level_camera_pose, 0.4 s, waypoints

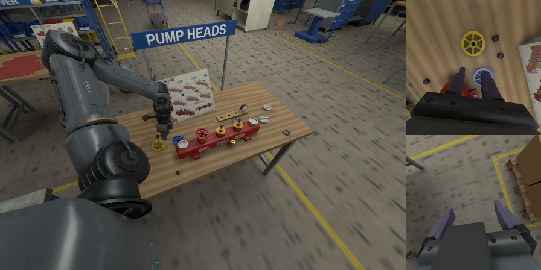R 239 746 -238, 46 88 13, 26 0 -96, 94. L -215 654 521, -13 99 2, 16 0 99, 38. Base. Head 75 52. Camera 1594, 0 78 62, 100 0 0
R560686191546588513526500404094 L446663380487599502516500599038 B500500500 E500500

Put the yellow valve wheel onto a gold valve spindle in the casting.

L429678381471596497489500599038
